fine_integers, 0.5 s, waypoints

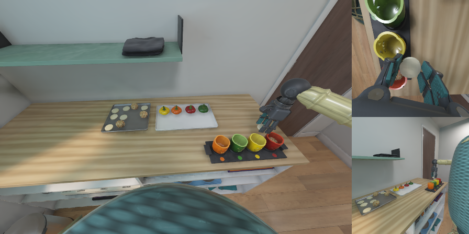R 624 -379 948, 1 0 -100, 100 -6 1, 50. Base. Head 11 45. Camera 130 14 1436, 69 13 -71, 19 -98 0
62371,-37891,94758,22848,21442,44,4953,0,0,0,1878,7927

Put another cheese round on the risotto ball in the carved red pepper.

59219,-43771,93957,22898,21475,-57,4409,-2,1,-1,1878,7927
